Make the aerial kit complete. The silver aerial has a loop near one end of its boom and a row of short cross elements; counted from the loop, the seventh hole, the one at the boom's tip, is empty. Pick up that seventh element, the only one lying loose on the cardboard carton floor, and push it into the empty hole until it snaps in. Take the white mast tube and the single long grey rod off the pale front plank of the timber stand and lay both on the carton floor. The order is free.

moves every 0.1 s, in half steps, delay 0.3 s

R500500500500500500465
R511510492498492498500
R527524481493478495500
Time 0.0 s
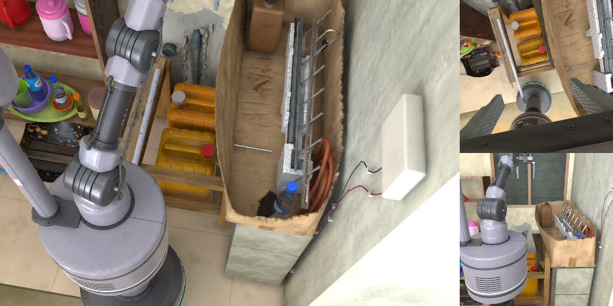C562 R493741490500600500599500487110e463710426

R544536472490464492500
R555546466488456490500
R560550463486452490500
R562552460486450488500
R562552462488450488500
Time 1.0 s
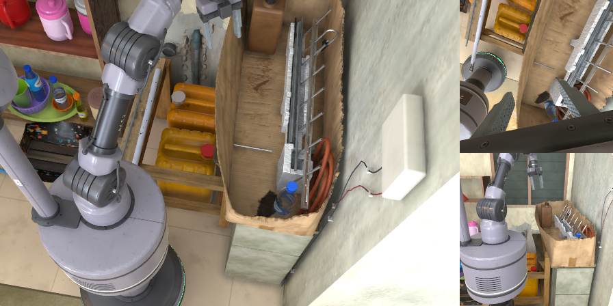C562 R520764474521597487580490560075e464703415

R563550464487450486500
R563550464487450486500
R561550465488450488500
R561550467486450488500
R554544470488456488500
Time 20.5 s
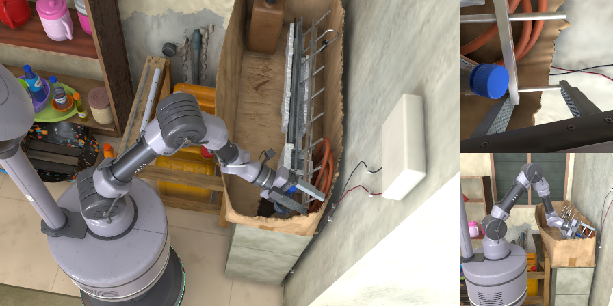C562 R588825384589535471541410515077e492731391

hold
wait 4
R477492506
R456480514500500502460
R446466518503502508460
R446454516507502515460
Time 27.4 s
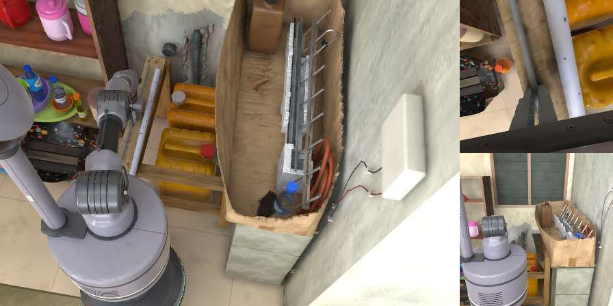C562 R429940517500600500599500487008e433820456

R500440500
R506406497
R513386494
R528378489500500500500
R545380482
R562386475500500500500
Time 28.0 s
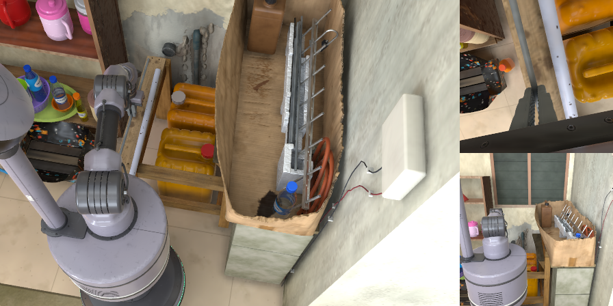C562 R430922517500600502599501487008e434797459

R574392472502500498500
R578394472502500498500
R580396469502500498500
R580398469502500498500
R580398471502500498500
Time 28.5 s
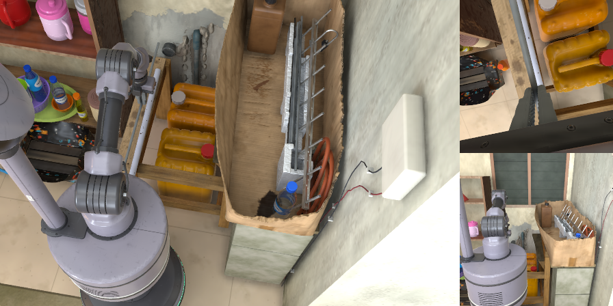C562 R447892511500600505599501487008e444765453

R580396471502500500500
R580396471502500500500
R578396472504500497500
R577394474504500497500
R575392476504500499500
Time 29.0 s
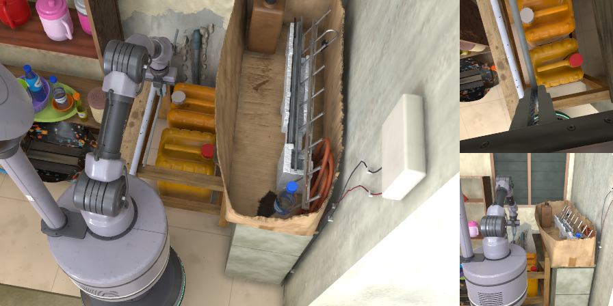C562 R468864503500600509599501488008e455743439

R573390479506500499500
R570388481508500497500
R568386482508502497500
R562390485508502499500
R555398488508500499500
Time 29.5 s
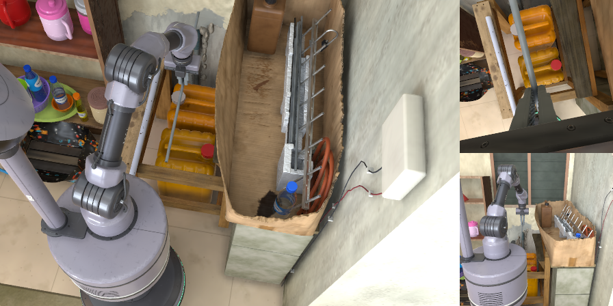C562 R488835497501599516599501488008e460729422

R543420492506500499500
R531444494504500499500
R516472497
R504490499
hold
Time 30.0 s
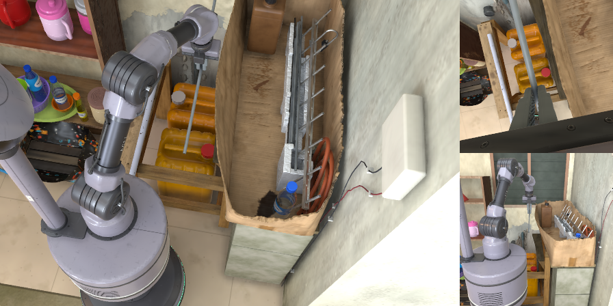C562 R501811494502598522599501487008e462723412

R502500502502500500500
hold
hold
R525500493496500501500
R554500486494500499500
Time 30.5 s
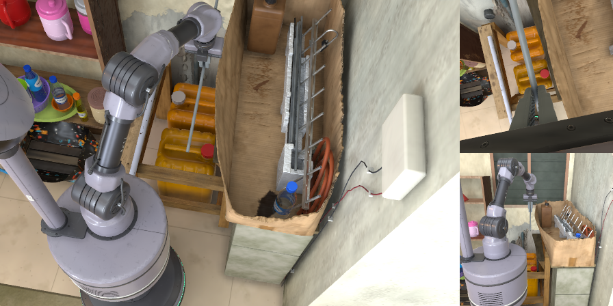C562 R502810494502597523599501488008e462723412

R584500481492500499500
R601500476490500500500
R613512476488500500500
R613528476486502501500
R596558479488502500500
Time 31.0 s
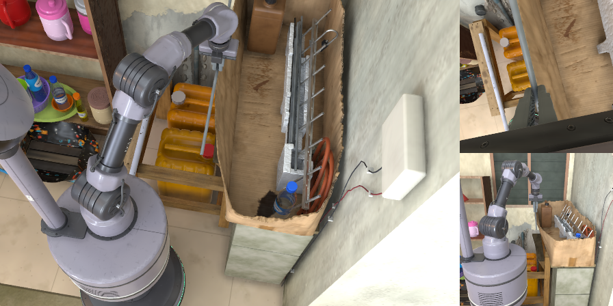C562 R521810490501599516599501488008e471729416

R572586485488500500500
R543606490489500498500
R520618496491500497500
R504622499494498499500
R502622502496498499500
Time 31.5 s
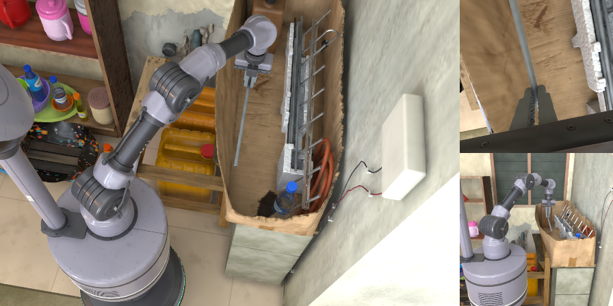C562 R541828486500600505599501487008e487746424

R500622500496500499500
R498618500
R498604502
R496584501
R496562501
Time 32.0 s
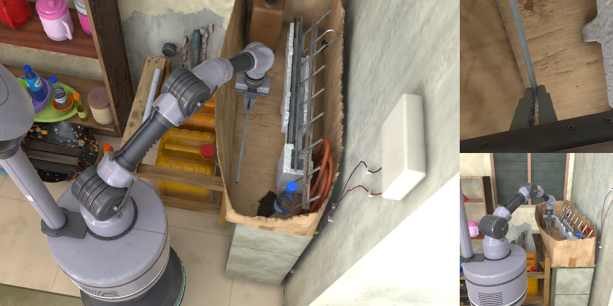C562 R542860485500600500599500488008e492761431

R498544500
R500534502500500500500
R500528500
R500516500
hold
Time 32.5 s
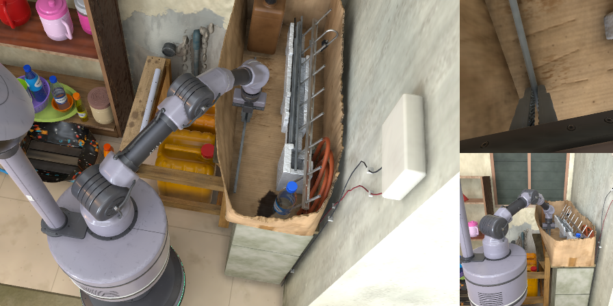C562 R541876485500600500599500488008e494769434

R500500500
hold
R498500500500500500516
hold
R500500500
hold
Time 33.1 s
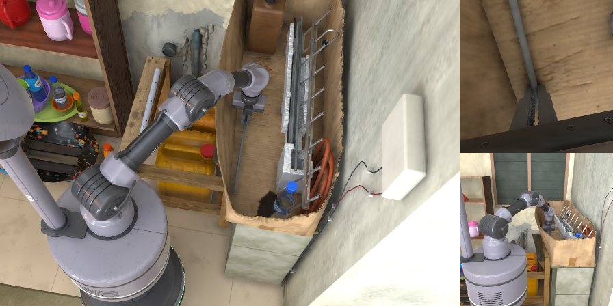C562 R541879485500600500599500488008e495770434

hold
hold
hold
R500470500
R502434500
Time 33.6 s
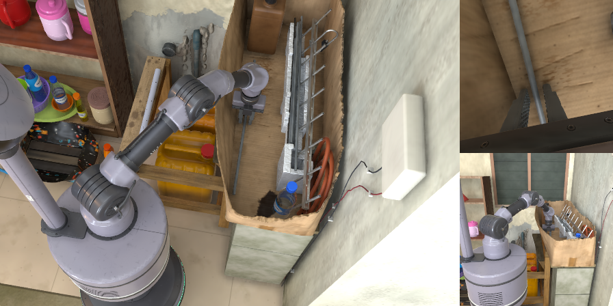C562 R541879485500600500599500488024e495770434

R502402500
R502384500
R504376499
R504372499
R502372500
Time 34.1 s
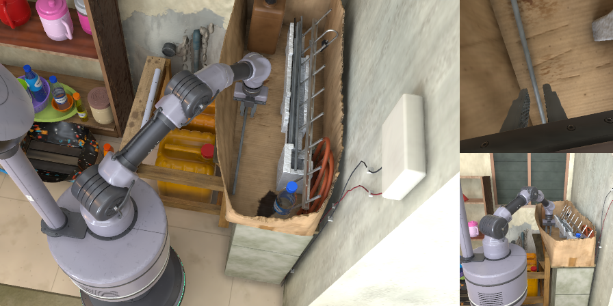C562 R542856485501600501599499488024e492760431

R496374501498500502524
R472384505
R443400510
R407432517498498500500
R384468521
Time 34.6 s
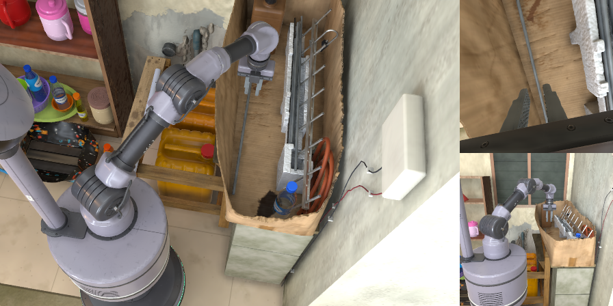C562 R540826486500600501599500488024e487748426

R374492523
R374508521
R375526516
R380544513
R390564508
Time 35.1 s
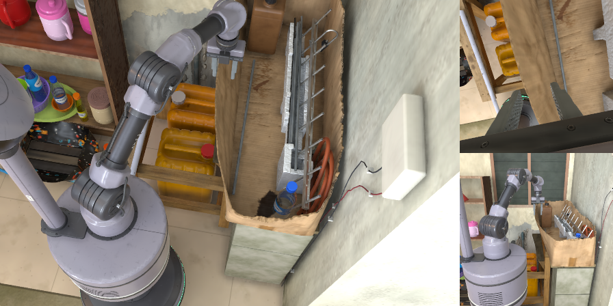C562 R511817491501600500599499489048e470734424

R401580502500498502500
R412594496
R421602492
R425606491
R427608491
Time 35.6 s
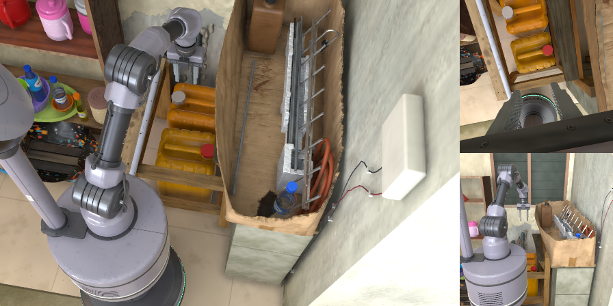C562 R483835492501600500599499490048e458731425

R427608491
R429608490
R429608490
R429608490
R434610494
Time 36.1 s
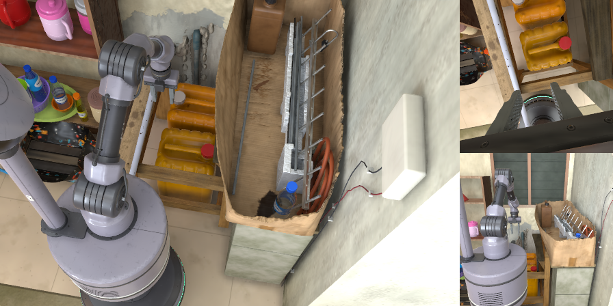C562 R463864489501600499599499490048e452739436

R438614495
R447616499
R456620504
R467622506
R473616509
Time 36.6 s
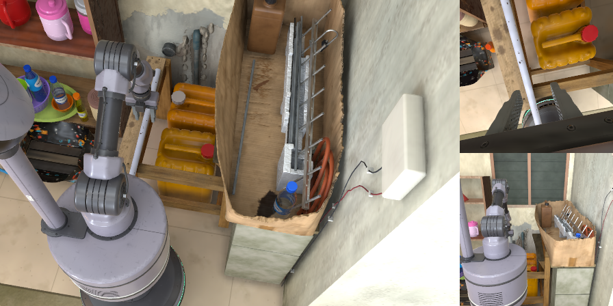C562 R446894488501600499599499490048e444757449

R481594509
R489570508
R494538503
hold
hold
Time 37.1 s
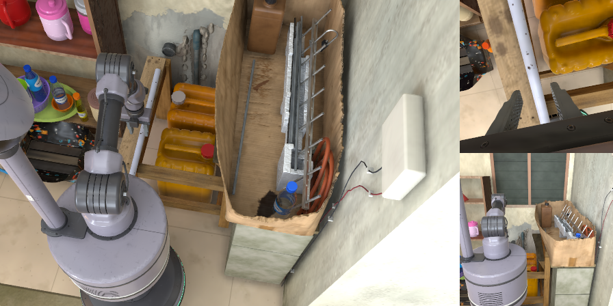C562 R440921490500600499599499490048e440780458

hold
R500528502
R500552502
R500556500
R498546500
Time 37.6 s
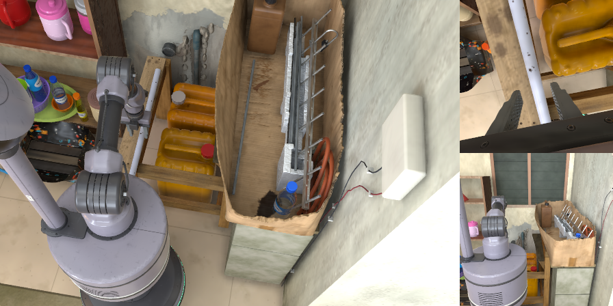C562 R440925490500600500599500490048e440784459

R498540500
R500534500
R502520500
hold
R500500500
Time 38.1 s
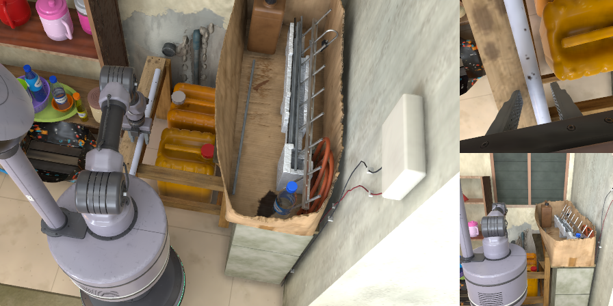C562 R439938490500600499599500490048e439796460

R500500500500498500460
R500500500500498500460
R500500500500500500460
R500500500500500500460
R500500500500500500475
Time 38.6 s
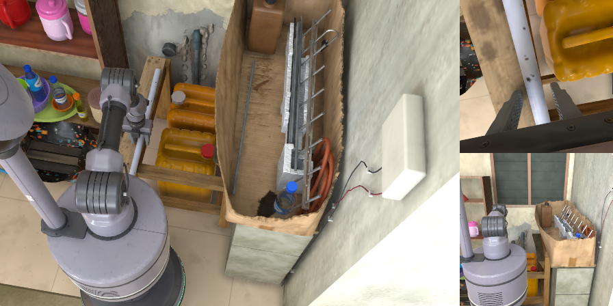C562 R440938490500600500600500490036e440797460

hold
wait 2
R501476516
R504450534
R508422553
R511404561
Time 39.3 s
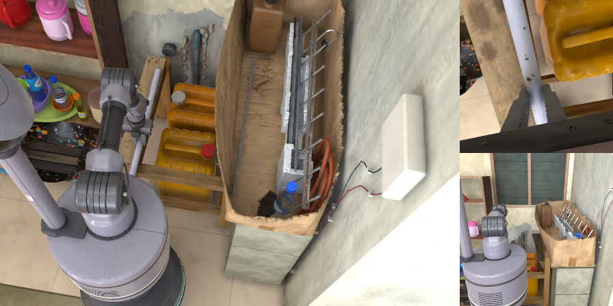C562 R440937491500600499600500490024e440795460

R519388560
R527382548504502499500
R538380532
R545378514
R549378503502502500500
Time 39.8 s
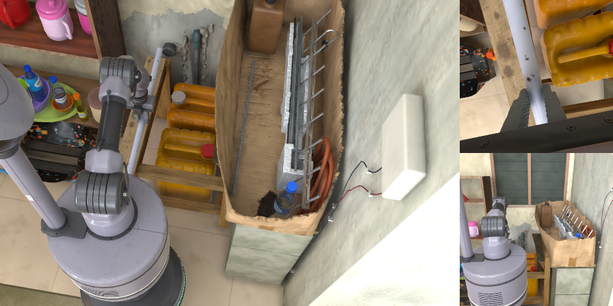C562 R445907506500600499600500490024e442779458

R553378499
R552380497502502500500
R552380497
R553380499
R555380498502504500500
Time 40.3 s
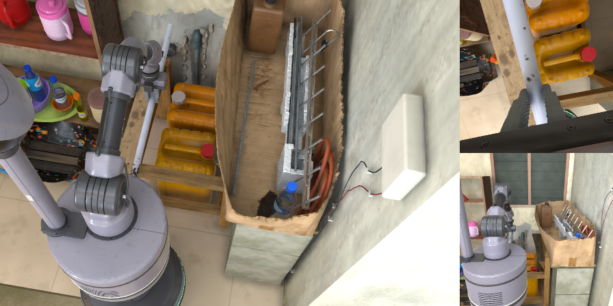C562 R457878507499600500599501490024e449756448

R555378498
R554378496504502497500
R558382494504502497500
R563386491504504497500
R572392485505504495500
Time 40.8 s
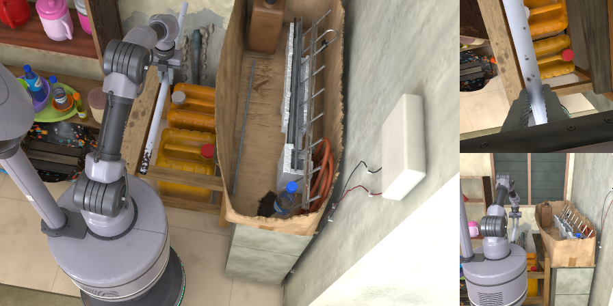C562 R471845506500600501599501489024e455740436

R579398478507502495500
R580408471505502493500
R578420472505504493500
R563440476505504493500
R545458482
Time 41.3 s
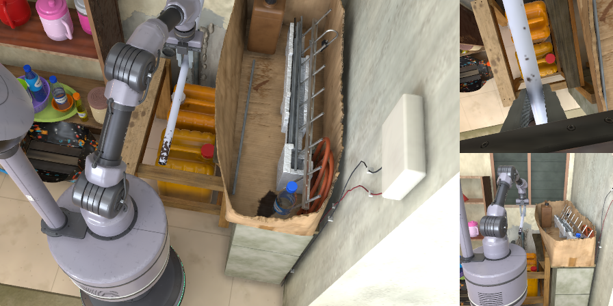C562 R490817500503600504599498488024e460731425

R525476491502502498500
hold
hold
hold
R523496492500500498500
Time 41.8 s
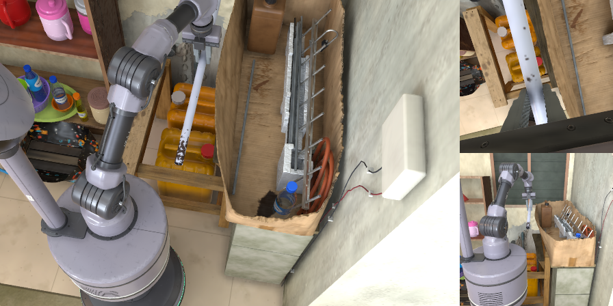C562 R501808497506600506599495485024e462729421

R550494485499502496500
R575492478501506496500
R589490476501506496500
R596488470501506494500
R598488470501506492500
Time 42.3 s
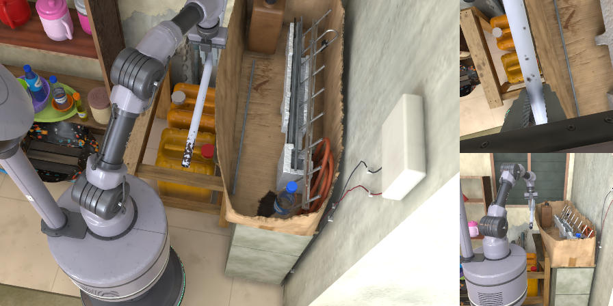C562 R510807494508600506598493484024e466730421

R601488472501506492500
R601490474499506494500
R602496478499506494500
R600504482499504492500
R585526487497504494500
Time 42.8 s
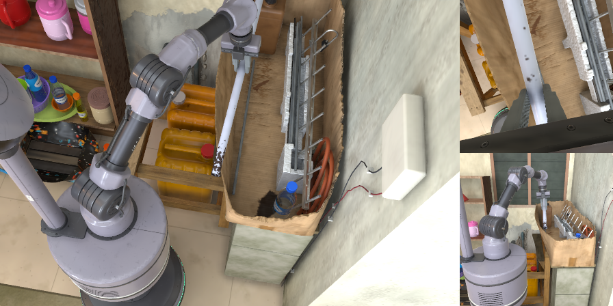C562 R537805486513599505597489479024e478736421

R564554493495502497500
R534580496493500497500
R508594499494500499500
R494596501494500499500
R492594499492500501500
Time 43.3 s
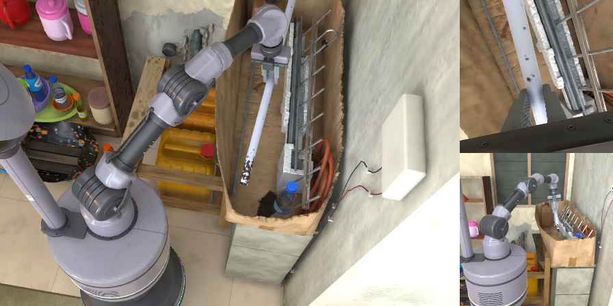C562 R557816483516599501596485478024e490750425

R490580500
R492564501
R494552499
R496552499498500500500
R498556500
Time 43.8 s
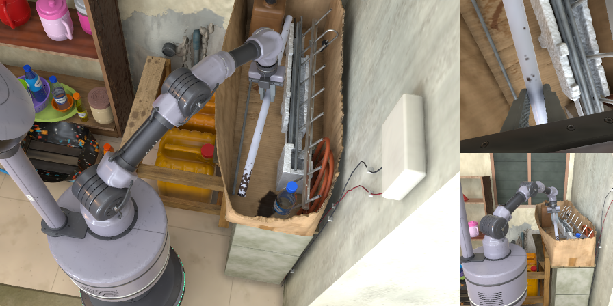C562 R556839483515599497596484478024e492756428

R498564500
R500572500
R500580498
R498576498
R498568498
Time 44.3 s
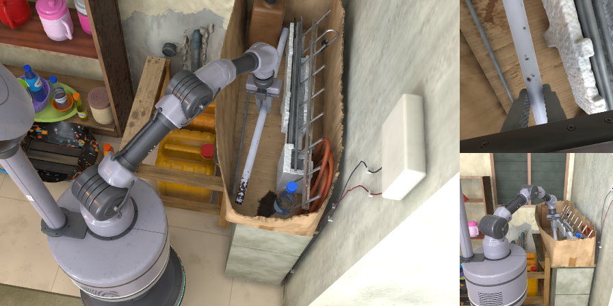C562 R556857483515599497596484478024e494763431

R498552498
R498536498
R498526498
R500520500
R500512500
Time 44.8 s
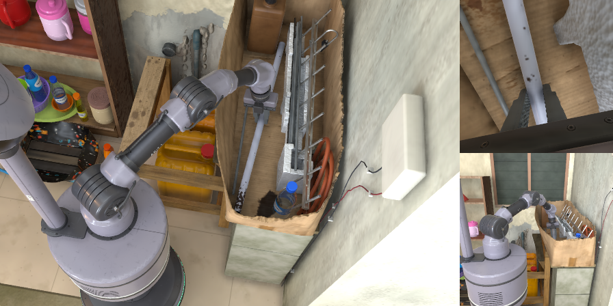C562 R556874483515599497596485478024e496771433

hold
hold
R500500502502500500513
hold
hold
hold
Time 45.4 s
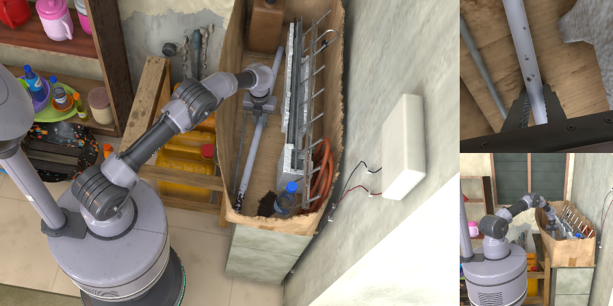C562 R555877483515599496596484478024e496774434

hold
hold
hold
hold
R496474501
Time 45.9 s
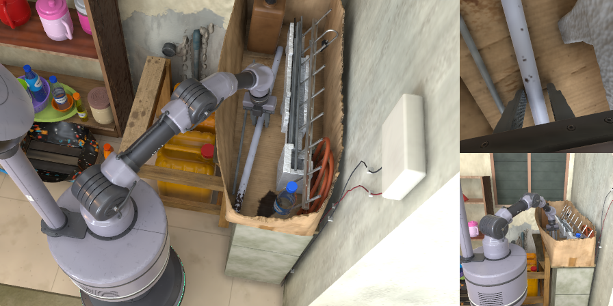C562 R556877483515599497596484478037e496774434

R492444501
R486418502502498502500
R485402505506496501524
R485394505511496502500
R485392505513494506500
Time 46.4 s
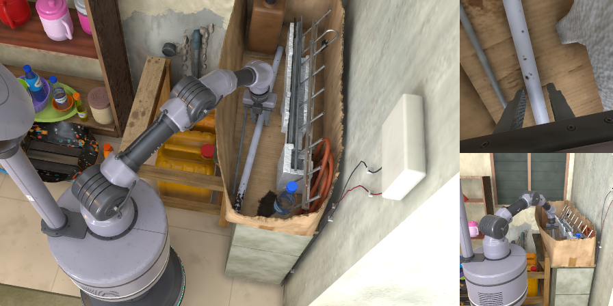C562 R554869483515599497596484478037e494766432

R485392505515492505500
R485392505517492505540
R485394505517492505540
R487400504517492505532
R489418506513494506500
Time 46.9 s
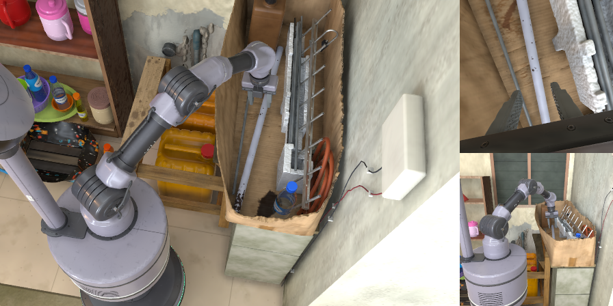C562 R550840485513599510598489482071e488746423

R492440503509496504500
R496470503507498503500
hold
R500500500
hold
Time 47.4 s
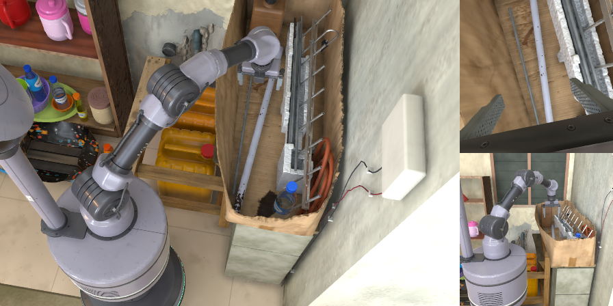C562 R547819486509597523599494486110e484737416

hold
hold
hold
hold
hold
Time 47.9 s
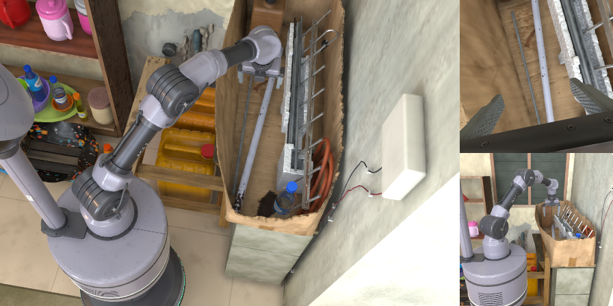C562 R547818486508597524599495486110e485737416

hold
hold
hold
hold
hold
